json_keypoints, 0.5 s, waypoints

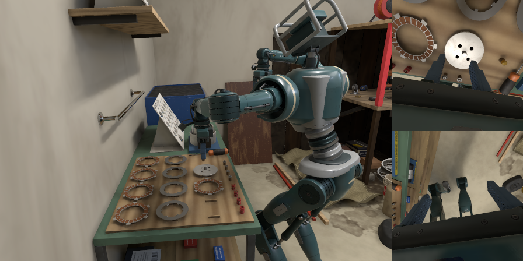R 388 -154 286, 0 0 -100, 0 -100 0, 110. L 256 405 108, 0 0 -100, 81 -58 0, 47. Base. Camera -531 1033 536, 76 -58 -30, -62 -79 -5
{"right": {"points": [387.7, -154.4, 406.2, 387.9, -88.9, 286.4, 387.7, -218.9, 286.0]}, "left": {"points": [256.6, 405.1, 227.9, 283.8, 385.8, 107.9, 229.1, 424.7, 108.0]}, "base": [0.0, 0.0, 0.000]}

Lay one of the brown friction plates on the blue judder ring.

{"right": {"points": [387.2, -154.0, 406.2, 387.5, -88.7, 286.4, 387.3, -218.7, 286.1]}, "left": {"points": [161.3, 463.3, 193.9, 186.8, 443.6, 73.6, 132.4, 482.9, 74.3]}, "base": [0.0, -0.1, 0.000]}
